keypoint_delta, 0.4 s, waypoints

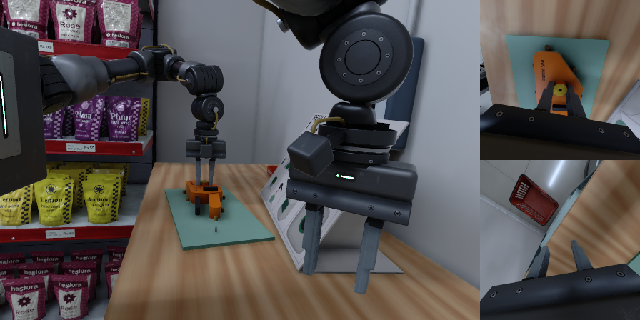R 112 165 272, 0 100 0, -86 0 50, 42. L -89 226 800, 0 100 0, 99 0 16, 24. Base. Camera 281, 1 19 98, 100 -7 0

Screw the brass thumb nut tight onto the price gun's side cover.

R501500501499501500499501500 L500503501485501467517500534
